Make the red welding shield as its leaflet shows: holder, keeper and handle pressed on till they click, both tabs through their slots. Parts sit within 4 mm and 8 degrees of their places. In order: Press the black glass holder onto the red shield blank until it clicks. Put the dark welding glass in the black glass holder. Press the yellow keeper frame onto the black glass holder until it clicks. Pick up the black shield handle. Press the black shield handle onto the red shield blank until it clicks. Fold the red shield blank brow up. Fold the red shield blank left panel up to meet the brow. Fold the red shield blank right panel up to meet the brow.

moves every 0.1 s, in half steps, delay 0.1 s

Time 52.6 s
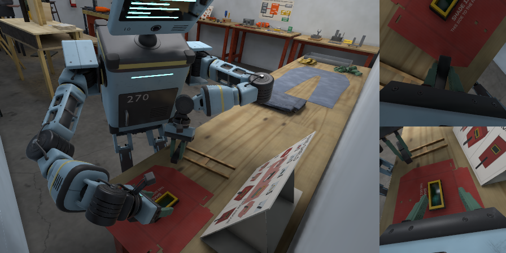C531 R490638366549564559577499436075e406610385 L497646427494595470402500521027e574580461

L466502472500462500500
L466502472500462500500
L469504473500464500500
L469504473498464501500
L467504474498462501500
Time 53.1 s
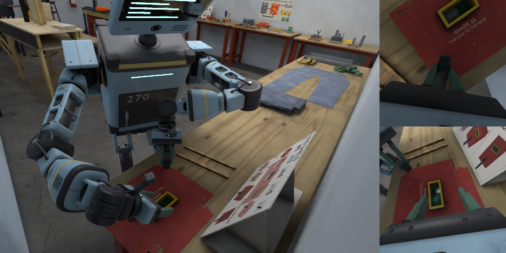C531 R490638366549564559577499436075e406610385 L488647419505595470401500485027e560583450

L468504475500462500500e446510468
L468504475500464500500e445506471
L467504474498464501500
L467506474498462501500
L468506475500462500500
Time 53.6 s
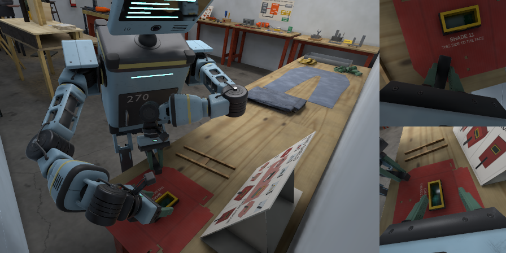C531 R490638366549564559577499436075e406610385 L479648413515595473413500451027e545587442

L468504475500464500500
L468504475498464501500
L468504477498466501500
L474502482500472500500
L483502487500480500500
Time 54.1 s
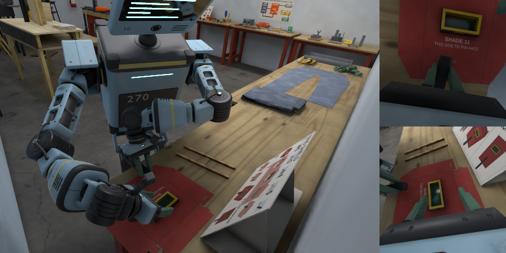C531 R490638366549564559577499436075e406610385 L470649406523595480433500426027e531590439

L492502495
R500500500
hold
hold
hold
L494508489500498500500
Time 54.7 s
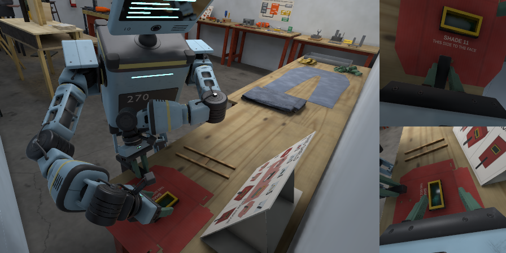C531 R490638366549564559577499436075e406610385 L469650406524595480436500423027e529591438

L489518481
L484526474
L484530472499500503500
L489526481499498503500
L495520491
